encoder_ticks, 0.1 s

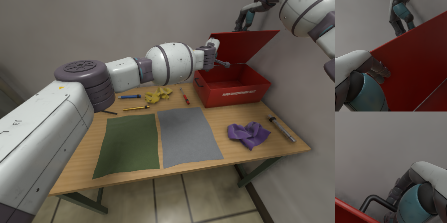R joints 115 50 -64 49 73 -62 -2, 967 -618 1214, 18 -2 -98, 98 -5 18, 13, tips 21 44 152, 30 78 155, 6 79 155. L joints 111 -6 -92 67 8 -42 83, 894 -420 1111, 59 -34 -74, -63 38 -68, 119, tips 22 14 152, 30 -130 154, 6 -125 156. Torso joints 460. Base. Head -12 45. Camera 206 -17 1420, 69 -15 -71, -21 -98 0
3357,2622,1320,2602,2881,1345,2025,13,21,44,152,30,78,155,6,79,155,3306,1982,1002,2807,2143,1567,2988,119,22,14,152,30,-130,154,6,-125,156,460,0,0,2048,1910,2560

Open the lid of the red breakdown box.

3356,2625,1320,2607,2880,1345,2028,24,21,33,154,30,80,155,6,81,155,3308,1981,1002,2802,2152,1568,2984,119,22,14,152,30,-130,154,5,-135,154,460,0,0,2048,1910,2560
